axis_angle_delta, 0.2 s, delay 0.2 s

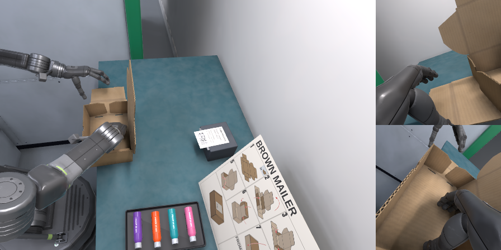R 455 -32 877, 1 1 -100, 7 100 1, 80, tips 15 -1 125, 21 94 125, 4 94 125, -13 95 122, -28 95 107. L 391 229 916, 50 -26 -83, -87 -19 -46, 96, tips 15 13 123, 21 -106 124, 4 -107 125, -13 -107 121, -28 -103 103. Base. Camera 555 -570 1671, 20 58 -79, 98 -20 9

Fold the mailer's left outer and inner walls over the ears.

right position: 0.0 0.1 -0.7; gripper: 7.9; thumb: 0.0 0.0 0.0; index: 0.0 -0.1 0.0; middle: 0.0 0.0 0.0; ring: 0.0 0.0 0.0; little: 0.0 -0.1 0.1
left position: -1.1 1.1 0.2; rotation: -0.39 -0.88 0.28 9.1; gripper: 9.6; index: 0.0 -0.1 0.0; middle: 0.0 0.0 0.0; ring: 0.0 0.0 0.0; little: -0.1 -0.1 -0.1
base: 0.0 0.0 0.0
